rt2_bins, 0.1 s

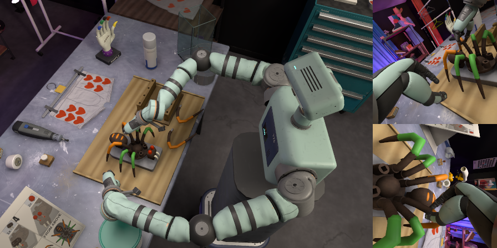R 620 -108 1109, 30 -39 -87, 80 60 0, 1, tips 12 31 104, 13 50 105, 6 38 53. L 637 124 1124, -5 -40 -92, -63 73 -28, 12, tips 13 -22 104, 13 -57 106, 6 -37 62. Base. Camera 401 546 2173, -2 -55 -83, -100 -3 5

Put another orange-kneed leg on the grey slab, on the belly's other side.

0 128 128 126 128 128 128 255 128 128 128 128 128 128 128 128 128 128 128 128 128 128 128 216 128 128 128 128 128 128 128 128 128 128 128 128
